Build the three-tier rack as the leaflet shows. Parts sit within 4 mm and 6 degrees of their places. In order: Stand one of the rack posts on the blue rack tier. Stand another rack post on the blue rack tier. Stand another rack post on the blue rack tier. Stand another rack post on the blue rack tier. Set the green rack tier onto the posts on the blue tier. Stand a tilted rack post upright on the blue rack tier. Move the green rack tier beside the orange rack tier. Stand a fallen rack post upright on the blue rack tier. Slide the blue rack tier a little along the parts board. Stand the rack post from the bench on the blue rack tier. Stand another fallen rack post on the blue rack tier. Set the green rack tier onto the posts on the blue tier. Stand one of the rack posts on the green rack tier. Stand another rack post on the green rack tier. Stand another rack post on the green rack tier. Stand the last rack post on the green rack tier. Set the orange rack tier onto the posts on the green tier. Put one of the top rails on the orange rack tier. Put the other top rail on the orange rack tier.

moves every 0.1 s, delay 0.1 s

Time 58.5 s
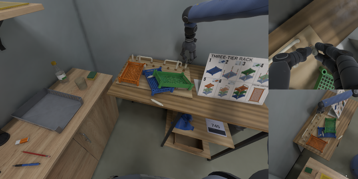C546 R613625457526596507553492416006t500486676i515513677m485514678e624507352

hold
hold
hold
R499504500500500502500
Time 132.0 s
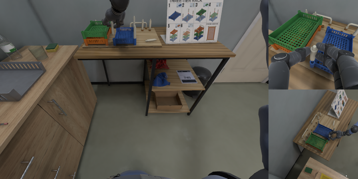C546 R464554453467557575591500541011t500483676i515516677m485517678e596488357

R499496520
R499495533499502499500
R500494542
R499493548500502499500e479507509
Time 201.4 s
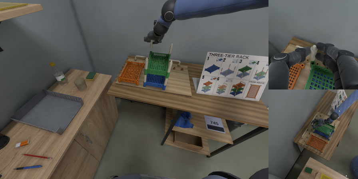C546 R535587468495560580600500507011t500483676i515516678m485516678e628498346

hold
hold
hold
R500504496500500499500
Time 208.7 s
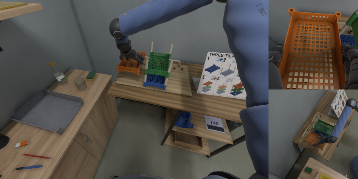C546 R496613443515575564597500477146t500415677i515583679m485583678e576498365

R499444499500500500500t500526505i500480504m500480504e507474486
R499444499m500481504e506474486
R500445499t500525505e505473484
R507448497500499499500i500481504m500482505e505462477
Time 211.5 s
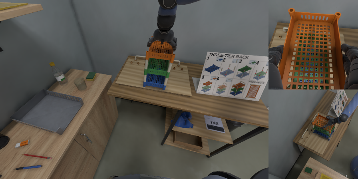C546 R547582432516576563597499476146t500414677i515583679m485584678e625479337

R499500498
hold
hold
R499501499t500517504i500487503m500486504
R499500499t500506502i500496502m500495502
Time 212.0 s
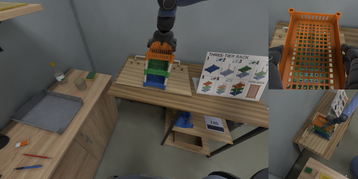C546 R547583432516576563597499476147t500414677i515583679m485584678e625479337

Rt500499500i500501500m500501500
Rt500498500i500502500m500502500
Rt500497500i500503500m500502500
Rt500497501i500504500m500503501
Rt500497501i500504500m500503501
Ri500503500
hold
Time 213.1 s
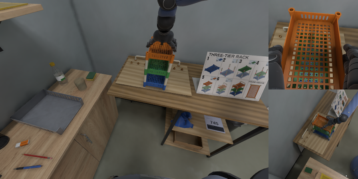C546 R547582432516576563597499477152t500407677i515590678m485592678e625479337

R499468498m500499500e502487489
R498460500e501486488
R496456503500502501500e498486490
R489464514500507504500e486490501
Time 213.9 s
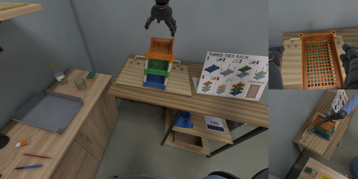C546 R541558441518578559592508462149t500414677i515585679m485585679e614467335

R478497532500516510500t500507499i500490499m500490499e465510523
R479499532500516510500t500506500i500489500m500489500e466514524
R478498533500516510500t500506500i500488500m500488500e463513524
R477498533500516509500t500507500i500488500m500488500e457507519
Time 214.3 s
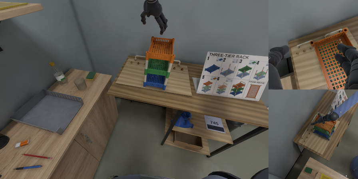C546 R532557456520582553578520440123t500425676i515571678m485571678e598469343

R476498533500516509500t500507500i500488500m500488500e454507517
R476497533501515509500t500508500i500488500m500488500e457513518
R478497533501516510500t500508500i500488500m500488500
R479499533500516510500t500509500i500488500m500488500
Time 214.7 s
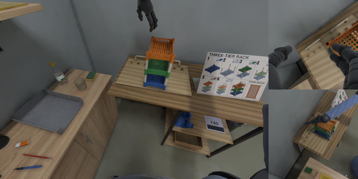C546 R522557470520586547558528424100t500434676i515556678m485556678e579472350

R479502532500515510500t500509500i500488500m500488500
R482509529501515509500t500510500i500488500m500488500
R486518525501516509500t500509500i500488500m500488500
R492531520500515509500t500512500i500488500m500488500
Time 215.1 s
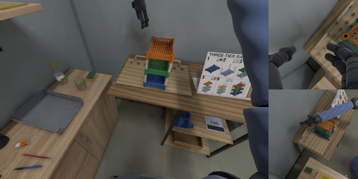C546 R514559484517589541533534412075t500445676i515542678m485542678e562482358

R497543516500515509500t500512500i500488500m500488500
R502550511500514508500t500512500i500495500m500495500
R504552507501512507500t500512500i500495500m500495500
R505552504501511507500t500512500i500496500m500497500
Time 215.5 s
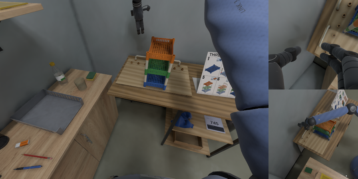C546 R512577492514592537508536407048t500458677i515529678m485529678e556497366

R505552503500511507500t500508500i500499500m500499500
R505550504500511507500t500505499i500494499m500494499e505536512
R505549504500510507500t500503500i500499500m500499500e506533510
R504543501500508505500t500505499i500496499m500496499
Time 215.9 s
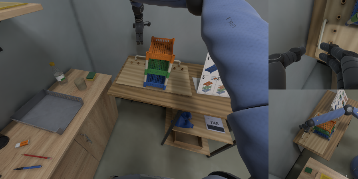C546 R515600494511593534488535407034t500470676i515526678m485526678e561511371

R504537498500505504500t500512497i500492498m500492498
R504533497t500501500i500499500m500499500
R506530496t500498501i500503501m500503501
R503525495500500500500
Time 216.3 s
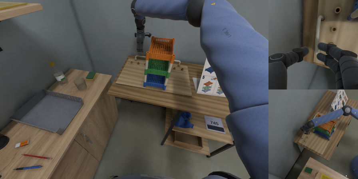C546 R517618495508594533478534409020t500478675i515520677m485520677e566521373

R502519496
R501509497
Ri500501500
hold
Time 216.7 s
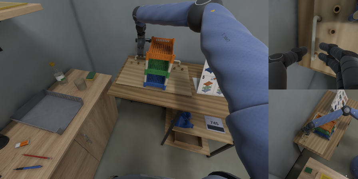C546 R518627494508594533478534409029t500473676i515525678m485525678e569525374

hold
R500505501
R500512504
R501517505
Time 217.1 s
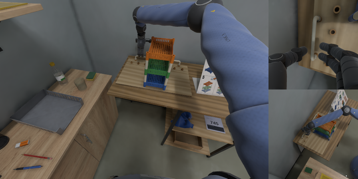C546 R519627494508594533478534409029t500473676i515525678m485525678e569526374

R501516506t500503500i500496500m500496500
R501515504t500504500i500495500m500495500
R500511503t500504500i500495500m500495500
R500505501t500504500i500495500m500495500
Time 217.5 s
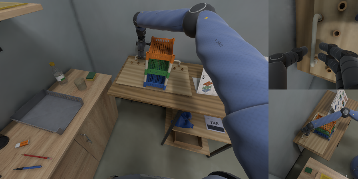C546 R519635497508594533478534408025t500475676i515523678m485522678e566532375

Rt500504500i500495500m500495500
Rt500504500i500495500m500495500
Rt500504500i500495500m500495500
Rt500504500i500495500m500496500
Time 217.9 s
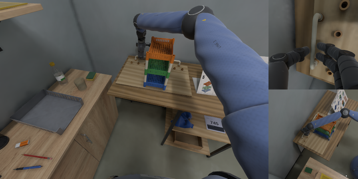C546 R519637498508594533478534408014t500480676i515517678m485517678e566533375

Rt500504500i500497500
R499497499t500502499i500498499m500498499
R499489499t500506497i500495497m500494497
R499479499t500511495i500491496m500491496
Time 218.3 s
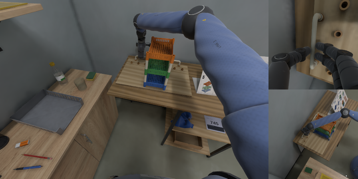C546 R519637498508594533478534408009t500483677i515514678m485514678e565533375

R499466498t500512495i500491496m500491496
R499458498i500491497m500491497
R499451498
R499448498
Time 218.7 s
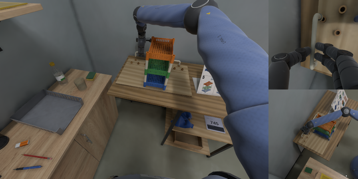C546 R519624498508594533478534409007t500484676i515513677m485513677e566526374

R499446499e486476494
R499446499
R499445499
R500446498
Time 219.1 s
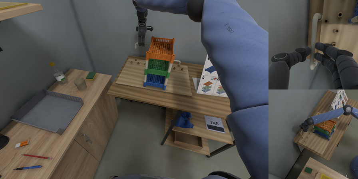C546 R519602498508594533479534409007t500484676i515513678m485513678e563514371

R499446498
R500445498
R504447494500499499500
R508449489e496475489
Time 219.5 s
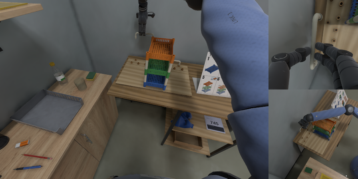C546 R520580498508594533478534408007t500484676i515513678m485513678e557504368

R518459480501499500500e521467487
R526469472500498500500e541469484
R534481465500498500500e553473483
R535491463e555475479
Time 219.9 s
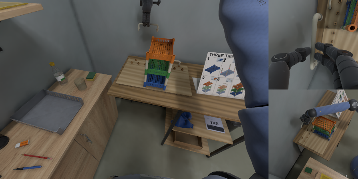C546 R527562491507594534481535408007t500484676i515513678m485513678e568489362

R535498461
R534499461
R532499465
R527499470
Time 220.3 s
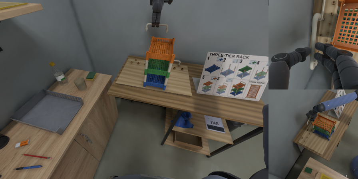C546 R542560475507593535482536409007t500484676i515513678m485513678e594479351

R520499477
R514499483
R507499490
hold
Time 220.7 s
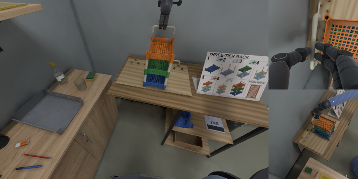C546 R551560465507593535482536408007t500484676i515513678m485513678e608478346

hold
hold
R497505496499502499500
R495511494498504499500e493504506
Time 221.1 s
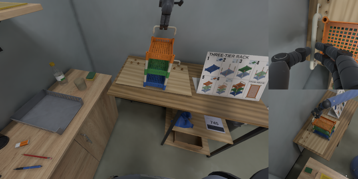C546 R552560464507594534482535408007t500484676i515513678m485513678e609478345

R496513495
R498512497
R499511498
R499510499
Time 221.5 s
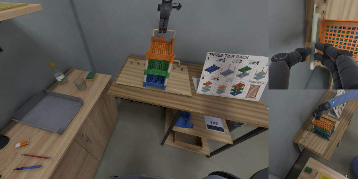C546 R552566463509594532479534408007t500484676i515513678m485513678e608479346

R499505499
hold
hold
R499501499t500509497i500493498m500493498
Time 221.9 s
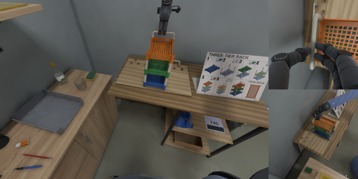C546 R551568463509594533479534408007t500484676i515513678m485513678e608481347

Rt500503499i500498499m500498499
R499500499t500499500i500501500m500501500
Rt500498500i500502500m500502500
Rt500497500i500504500m500504500
Rt500496500i500505500m500504500
Rt500491500i500510500m500510500
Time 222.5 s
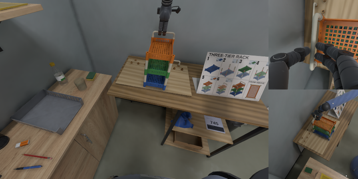C546 R552569463509594532479533408013t500480676i515516678m485515678e608481347

Rt500494500m500509500
hold
Rt500499500
hold
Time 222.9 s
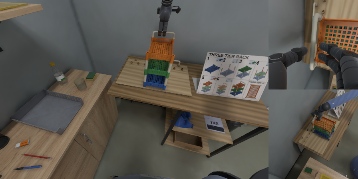C546 R552569463509594532479534408029t500474676i515525678m485525678e608481347

Ri500501500
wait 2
R498488495
R497477491
R498466488e494479488
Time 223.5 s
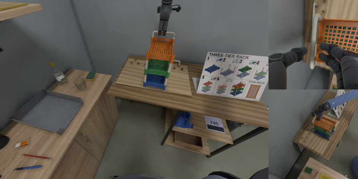C546 R551566462509594532479534408029t500473676i515526678m485525678e608480346

R503462488e491473484
R520469499498500502500e499485489
R539485512496500503500e507503498
R552497521496500504500
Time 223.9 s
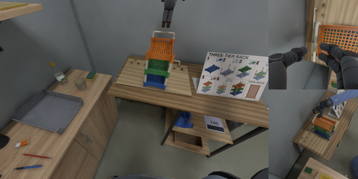C546 R557553461507595531478532408030t500473676i515526678m485525678e608471341

R553500522496499504500
R550498521496499504500
R548497519497499503500
R547503519497500503500
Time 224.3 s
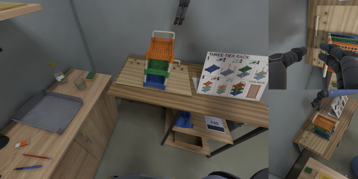C546 R579553470500597524478524405030t500473676i515526678m485525678e611476342

R545512518496500504500
R534530513e497526518
R520544508
R508551502
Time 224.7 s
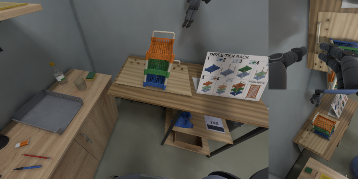C546 R596562477496598520477518404030t500473676i515526678m485525678e609484348

R501553498
R498553498
R497554498
R497555498
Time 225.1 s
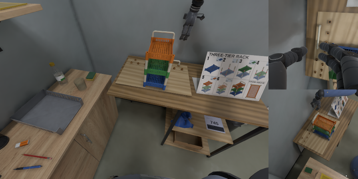C546 R598585478497598520477519404030t500473676i515526678m485525678e618494350

R497554498
R498551499e510537510
R497547498
R496542498
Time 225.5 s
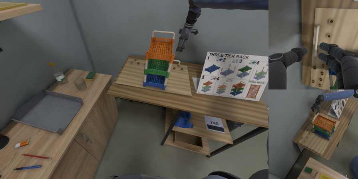C546 R597609478497598520477519404030t500473676i515526678m485525678e623507353

R494537497
R494528497
R495519498
R497509499
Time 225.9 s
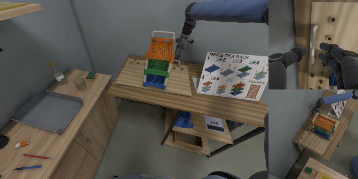C546 R595624477496598520477519405030t500473676i515526678m485525678e626516355

hold
hold
hold
hold
hold
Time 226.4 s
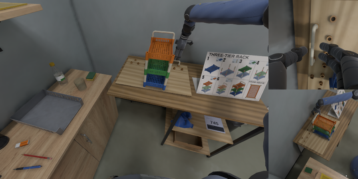C546 R595626478496598520477519405030t500473676i515526678m485525678e626518355

R499505500
R499512502
R499517503
R499518503t500503500i500496500m500497500
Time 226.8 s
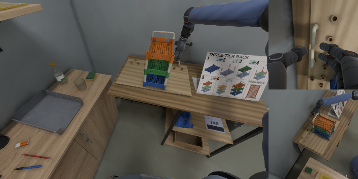C546 R595630479496598520477519405030t500473676i515526678m485525678e625520356

R499516502t500504500m500496500
R499511502i500496500
R499505500t500504500i500496500m500496500
R499500499t500504500i500496500m500496500
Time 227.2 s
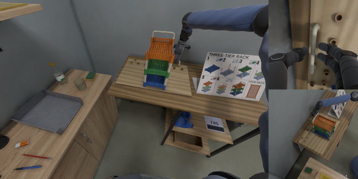C546 R595637480496598520477519405022t500477676i515522678m485522678e624524358

Ri500496500m500496500
Rt500504500i500496500m500496500
Rt500504500i500496500m500496500
Ri500496500m500496500
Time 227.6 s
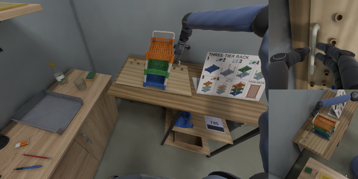C546 R595637480496598520477519405013t500482676i515517678m485517678e624525358

Rt500501500i500499500m500499500
Rt500504499i500497499m500497499
Rt500509496i500494497m500494497
Rt500512494i500491496m500491496
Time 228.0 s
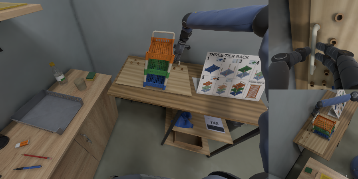C546 R595637480496598520477519405009t500484676i515515678m485515678e624525358

Rt500511495
Rt500511496i500491497m500491497
hold
hold
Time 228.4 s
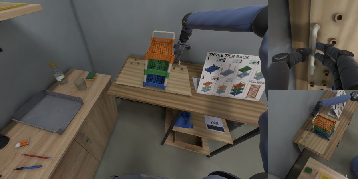C546 R595637480496598520477519405007t500485675i515514677m485514677e624525358

R499488499
R499477499e498501501
R499464499
R500458498
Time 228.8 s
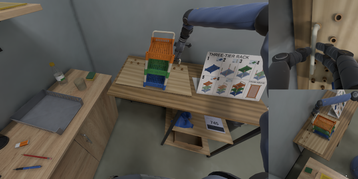C546 R595630480496598521477519405007t500485676i515514677m485514677e624523357

R498450499
R498446499
R498444499
R499444499e484475500
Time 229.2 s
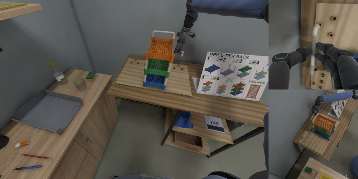C546 R594610480496598521477519405007t500485676i515514677m485514677e624514355

R499444499e481473500
R499443499499499500500e478474500
R499444498e477477501
R500444499500500500500e476479502
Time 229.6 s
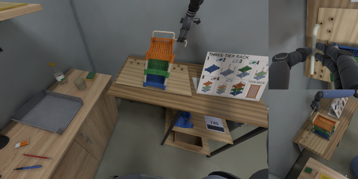C546 R595586480495598520478519404007t500485676i515514677m485514677e618502353

R499445499
R499445498
R495444494e469477503
R491448489e473472496
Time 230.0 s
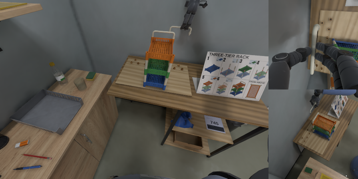C546 R595563480495598521477519404007t500485676i515514677m485514677e610491352

R485454478500498499500e488468486
R479463467e505472480
R475477459500498500500e520480477
R472489456e524482474
